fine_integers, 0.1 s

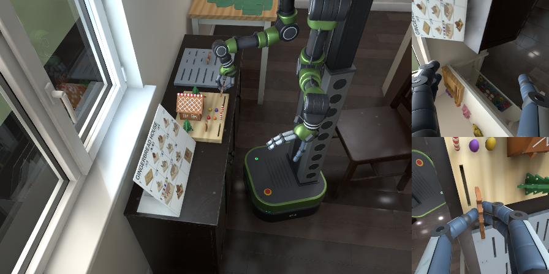R 364 -187 898, 26 0 -97, 90 -36 24, 2, tips 0 -10 144, 12 9 146, -12 9 146. L 249 449 1091, 68 10 -73, -74 8 -67, 126, tips 0 75 145, 12 -74 147, -12 -74 147. Base. Camera 631 1220 2161, -7 -65 -76, -98 17 -5
36363,-18707,89822,24587,16786,3189,155,0,-983,14435,1152,884,14621,-1151,878,14623,24927,44864,109090,-17053,17876,-5661,12610,0,7514,14546,1151,-7405,14655,-1152,-7405,14655,0,0,0

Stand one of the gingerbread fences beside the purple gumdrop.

36806,-14083,88961,25135,17662,2373,0,0,351,13793,1151,-246,14108,-1151,-248,14110,24960,44867,109085,-17051,17875,-5672,12610,0,7520,14542,1152,-7410,14652,-1151,-7410,14652,-3,0,5
